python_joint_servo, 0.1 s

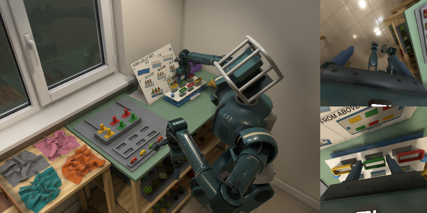R joints 98 112 -100 79 -92 87 15, 197 -702 85, 0 0 -100, -73 -68 0, 68. L joints 105 54 -81 120 109 -103 69, 362 206 249, 0 0 -100, 0 -100 0, 110. Torso joints 372. Base. Camera 485 976 1136, -6 -80 -60, -100 7 0
right.servo_j([1.711, 1.952, -1.744, 1.381, -1.614, 1.516, 0.258])
right.gripper.move(0.068)
left.servo_j([1.834, 0.948, -1.416, 2.096, 1.896, -1.806, 1.200])
left.gripper.move(0.110)
torso.move(0.372)
base.move(0.000, 0.000, 0.000)

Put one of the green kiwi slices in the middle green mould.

right.gripper.move(0.048)
